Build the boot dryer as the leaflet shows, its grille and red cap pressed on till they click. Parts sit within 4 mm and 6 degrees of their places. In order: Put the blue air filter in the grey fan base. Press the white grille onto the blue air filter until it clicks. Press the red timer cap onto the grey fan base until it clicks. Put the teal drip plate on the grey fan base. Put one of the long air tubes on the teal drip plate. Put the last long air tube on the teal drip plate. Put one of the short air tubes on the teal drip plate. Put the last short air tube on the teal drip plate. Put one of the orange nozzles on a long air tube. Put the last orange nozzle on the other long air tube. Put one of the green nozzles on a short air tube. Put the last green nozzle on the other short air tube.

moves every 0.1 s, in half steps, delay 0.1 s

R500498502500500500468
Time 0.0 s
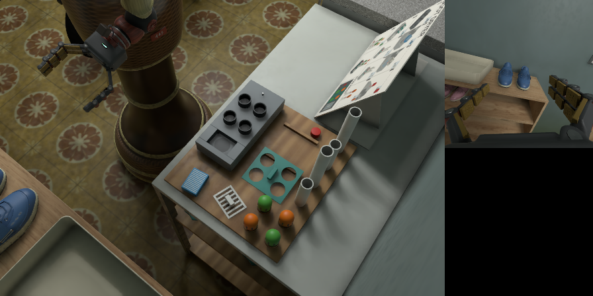C562 R392697395435512425426470560132e439583443

R511502498499502498500
R527508492496508493500
R540514487491516486500
R549516485487524476500
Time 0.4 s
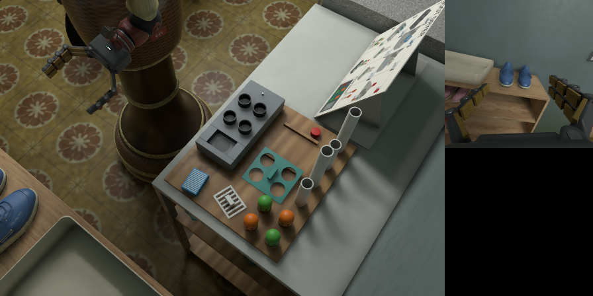C562 R396699393431513429428476565130e444585444

R549516485485532468500
R544514488483536465500
R538510488482536463500
R535512490482534463500
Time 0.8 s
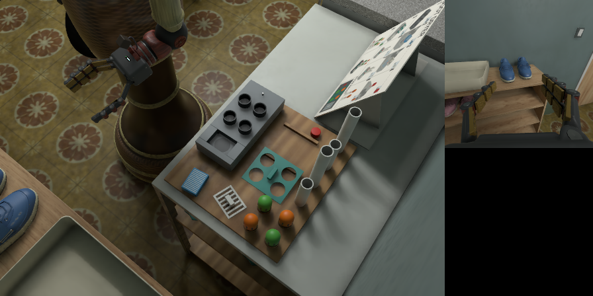C562 R406703390420523445443500582099e451583446

R535512490481536465500
R535512490481536465500
R538512488481536465500
R538510488482536463500
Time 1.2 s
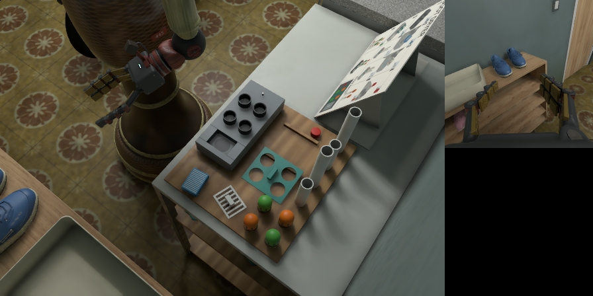C562 R414706388415537462469523592100e453581446

R537512490482536463500
R536510488481536465500
R535512490481536465500
R538512488481536465500
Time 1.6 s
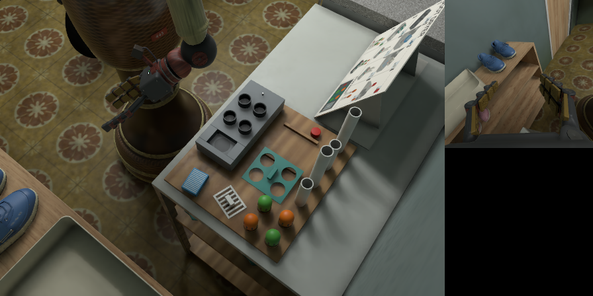C562 R422709385419554478501540592100e451578446

R538512488481534465500
R538510488481534465500
R538510488482536463500
R537512490482536463500
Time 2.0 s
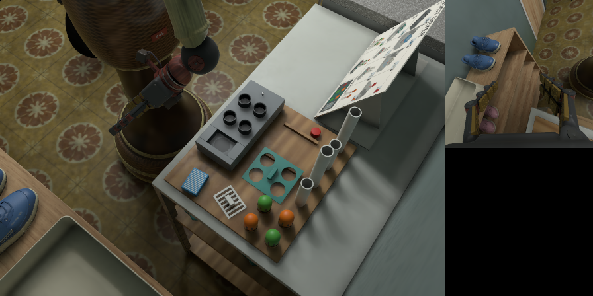C562 R431712382433573490539547579100e448576445

R540512489481536465500
R540512489481536465500
R540512487480536462500
R538512486480536462500
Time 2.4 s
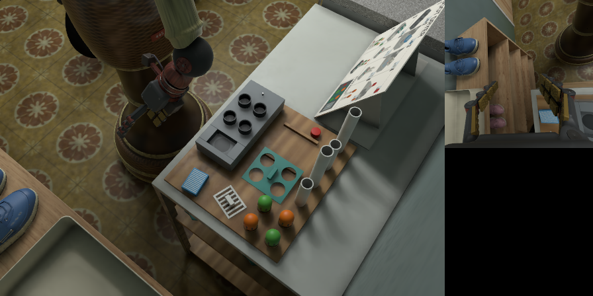C562 R438715380448585494565544562100e444573445

R538512488481536465500
R538512488481534465500
R540514489482534463500
R540514489482536463500
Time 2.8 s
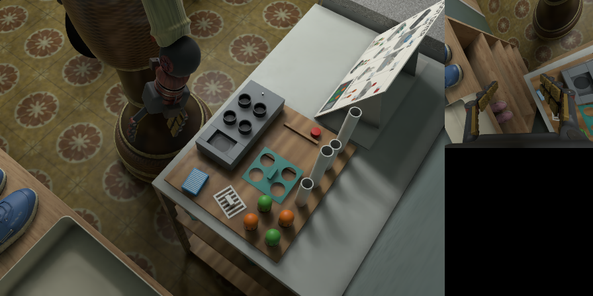C562 R447718377469595492587532537100e440571446

R538514488481536465500
R540514487480536464500
R542520485481534465500
R547526482483530467500
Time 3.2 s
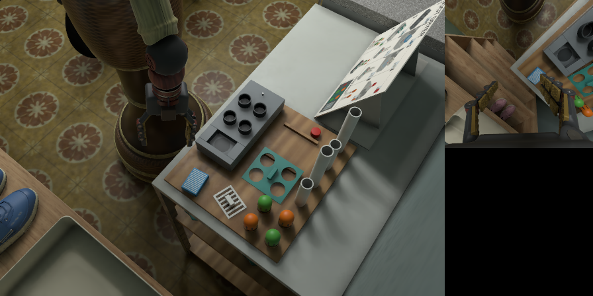C562 R455722373490598485599511509100e437571446

R543528483487522476500
R534524487493512486500
R520516494
R508506500499500498500
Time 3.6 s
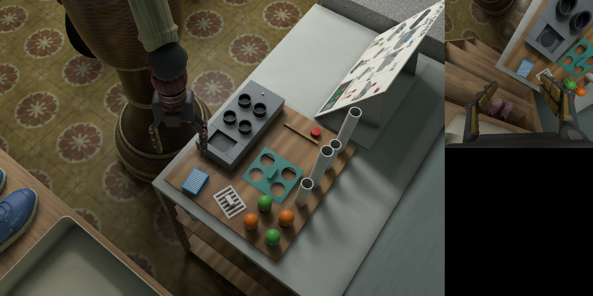C562 R463728370499598480600500498100e439575444

R501498502
hold
hold
hold
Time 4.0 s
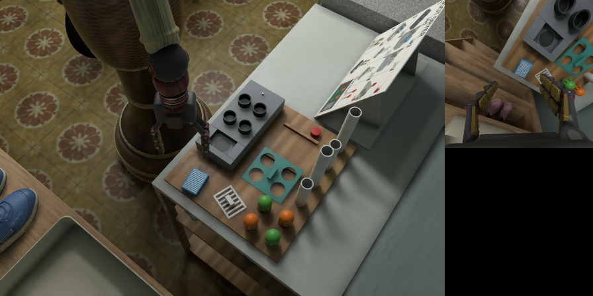C562 R463728370500598479600500498100e439575444

R500498500
hold
hold
hold
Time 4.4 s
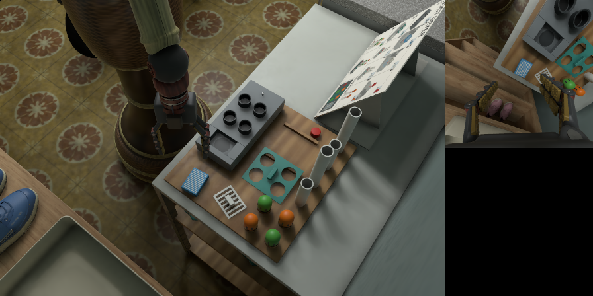C562 R463728369500598479600500498100e439575444

hold
hold
R499494504
R499494506
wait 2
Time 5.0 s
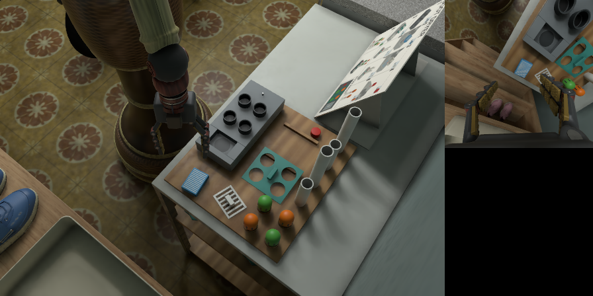C562 R463727370500598479600500498100e439574444

hold
R506510493504512499469
R509526486511524498500
R516544477517540496500
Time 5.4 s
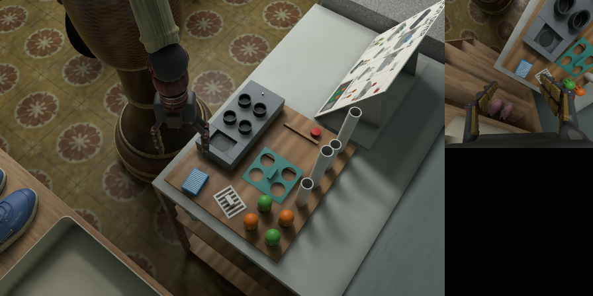C562 R463729369499598481600499493100e440578441

R516554475520550494500
R516558477520554492500
R511556486520548494500
R506544493513532495500
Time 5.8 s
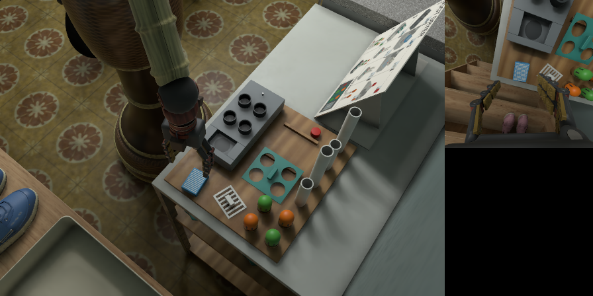C562 R467741364498600496591500459081e443591430

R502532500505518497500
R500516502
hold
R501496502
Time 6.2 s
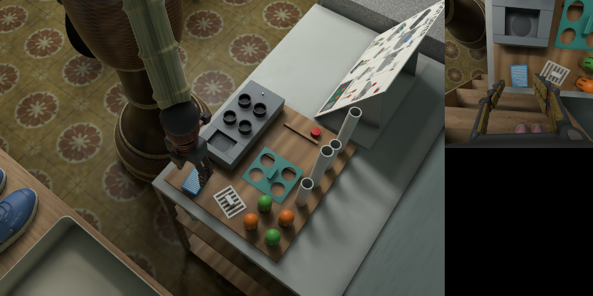C562 R467748363500600501586501448069e443596427

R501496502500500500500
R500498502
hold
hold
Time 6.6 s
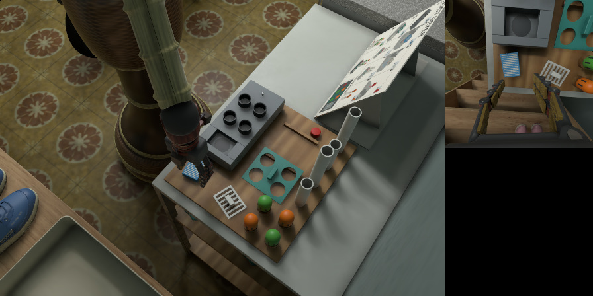C562 R467748363500600501586501448069e443596427

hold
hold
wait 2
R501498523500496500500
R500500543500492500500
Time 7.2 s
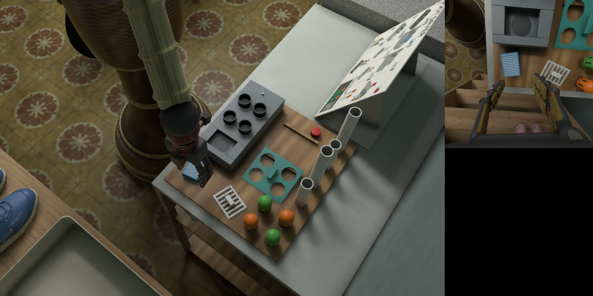C562 R467748364500600501586501449069e443596428

R499506557500490498500
R499512555499492498500
R499530539
R500546516500498500500
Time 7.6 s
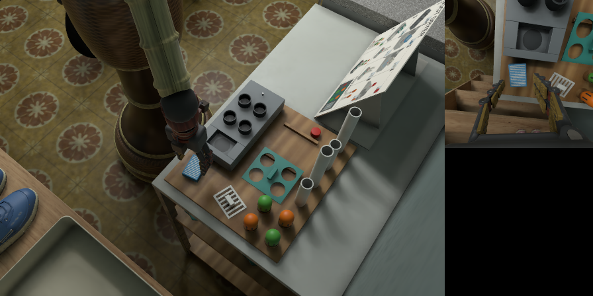C562 R467751374501600500589499454069e444594430

R500548502
R500536500500498500478
R500516500
R499504504
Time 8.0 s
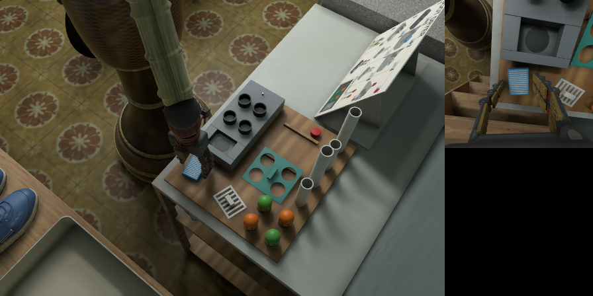C562 R467760374500600501589500455069e445600428

hold
hold
R500496502
hold
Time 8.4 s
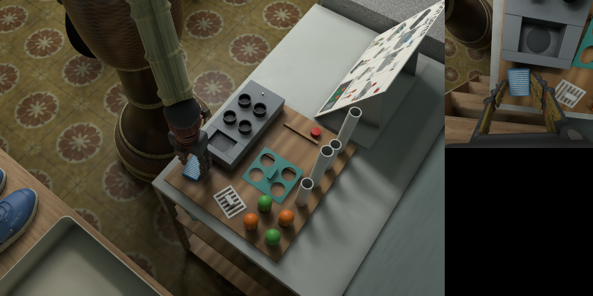C562 R467760374501600501589500455050e445600428

hold
hold
R500476502500500500495
R498454501500498500500
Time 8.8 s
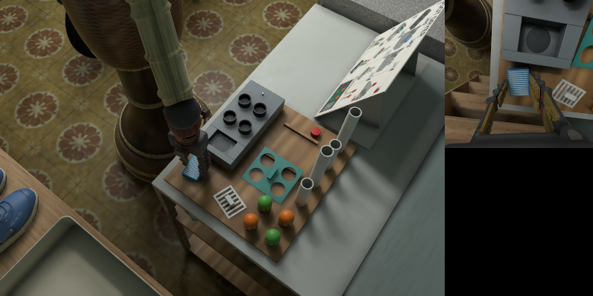C562 R467759375501600501589500455050e445600428

R497434495500484500500
R497430497502464500500
R508428500500444500500
R518432510500432500500
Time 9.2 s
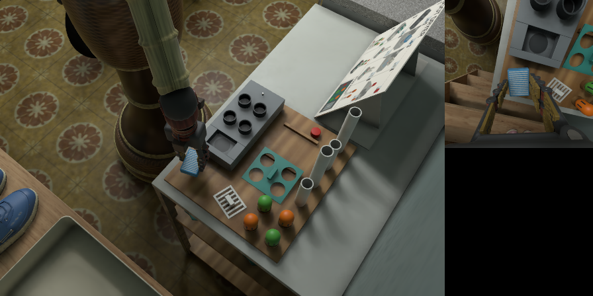C562 R467745373501600501597499476050e443590432

R531442524500426500500
R539452534500424500500
R548466542500424500500
R549478546500426500500
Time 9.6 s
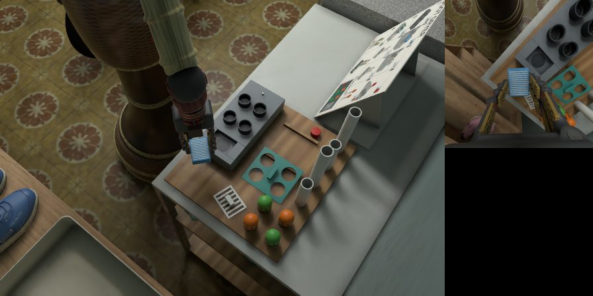C562 R475735379501600500596499529050e446582439

R548494548500426500500
R546506548500428500500
R540526540500440500500
R530538532500454498500
